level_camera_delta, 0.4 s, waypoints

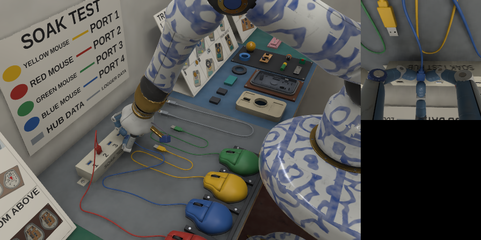R -153 638 674, -39 88 25, -82 -22 -53, 16, tips 0 -18 133, 13 10 132, -11 7 130. Base. Camera 675, 0 65 76, 100 0 0

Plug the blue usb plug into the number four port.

R500504500500500500501t500500500i501499500m499500500 B500500500
